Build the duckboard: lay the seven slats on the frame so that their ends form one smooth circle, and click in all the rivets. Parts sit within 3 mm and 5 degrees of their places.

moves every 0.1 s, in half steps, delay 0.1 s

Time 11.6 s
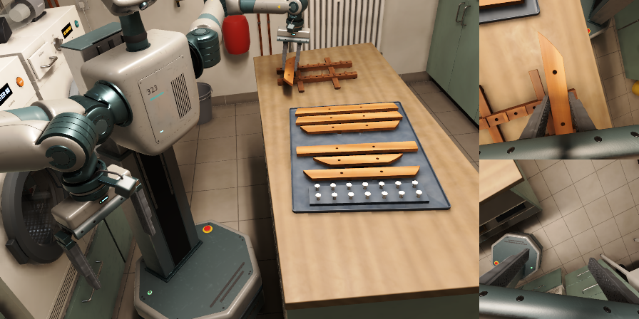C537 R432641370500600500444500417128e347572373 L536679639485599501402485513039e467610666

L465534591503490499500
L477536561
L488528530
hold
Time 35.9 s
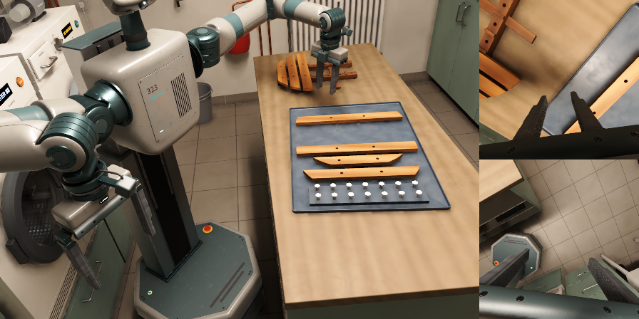C537 R432641369500600500444500417128e347572373 L567679580495600506563507423051e522613647

L516498376497548498500
L516496376497548498500
L517498377494548499500e583510415
L516498376494548499500e577504414
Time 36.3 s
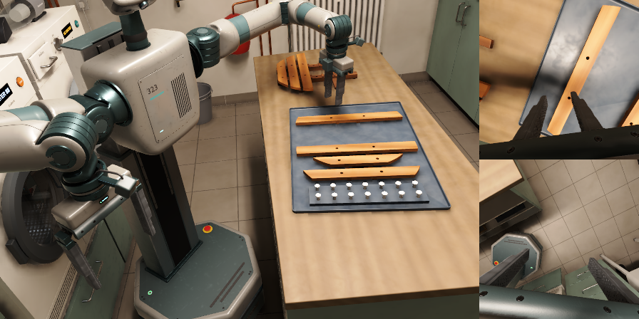C537 R432641369500600500444500417128e347572373 L570679560498600505540505409051e537616634

L516498376494548499500
L515498373494548499500
L517500370496544500500
L518504365496540500500
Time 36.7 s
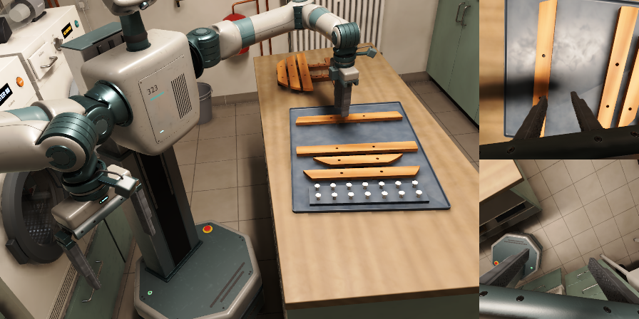C537 R432641369500600500444500417128e347572373 L572679539499600502514503401051e550617619

L518514365496532500500
L514526370497522498500
L512536392497512498500
L509542425498506499500
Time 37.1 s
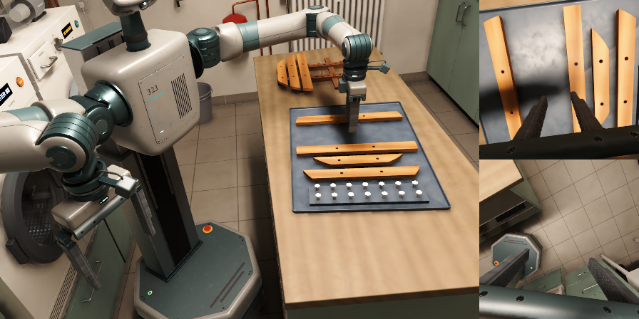C537 R432641369500600500444500417128e347572373 L575681517499600501494501400051e560619600

L504538460
L502524485
hold
hold
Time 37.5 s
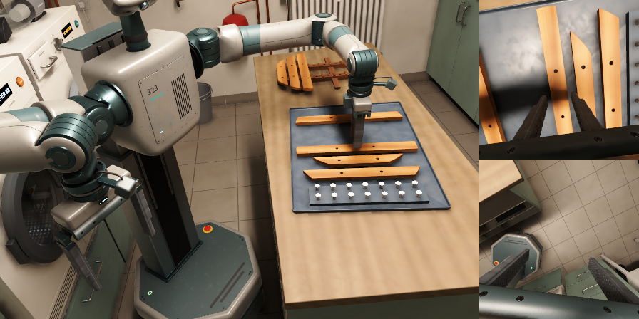C537 R432641369500600500444500417128e347572373 L576687507499600501491501400051e563623590

hold
L499516502498500499500
L499532502
L498540503
